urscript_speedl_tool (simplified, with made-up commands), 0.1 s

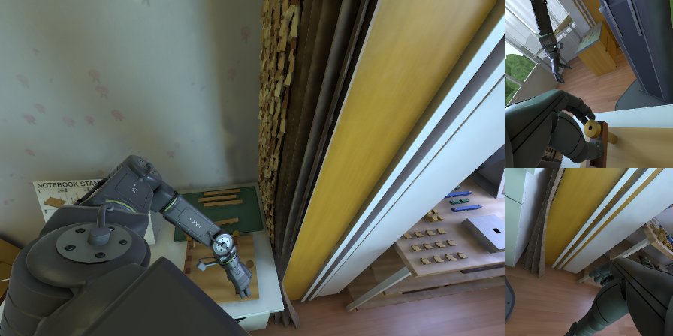R 311 862 -93, -3 100 -9, 31 10 95, 81, tips 13 -10 103, 18 89 104, 3 90 105, -11 90 102, -24 88 86. L -47 758 197, -1 100 0, -68 -1 73, 31, tips 12 -17 104, 20 -61 105, 5 -62 105, -8 -34 53, -18 -33 48. Base. Head 35 45. Camera 1597, 0 70 71, 100 0 0

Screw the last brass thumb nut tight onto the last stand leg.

right: speedl(in_tool([0.000, 0.000, 0.000, 0.00, 0.00, 0.00]), a=5)
right: rq_move(0)
right: set_thumb([0.000, 0.000, 0.000])
right: set_index([0.000, 0.000, 0.000])
right: set_middle([0.000, 0.000, 0.000])
right: set_ring([0.000, 0.000, 0.000])
right: set_little([0.000, 0.000, 0.000])
left: speedl(in_tool([0.003, -0.002, -0.004, 0.00, 0.00, -0.72]), a=5)
left: rq_move(156)
left: set_thumb([0.000, 0.000, 0.000])
left: set_index([0.000, 0.000, 0.000])
left: set_middle([0.000, 0.000, 0.000])
left: set_ring([0.000, 0.001, 0.011])
left: set_little([-0.001, -0.004, 0.011])
set_base([0.000, 0.000, 0.00])
set_head([0.00, 0.00])
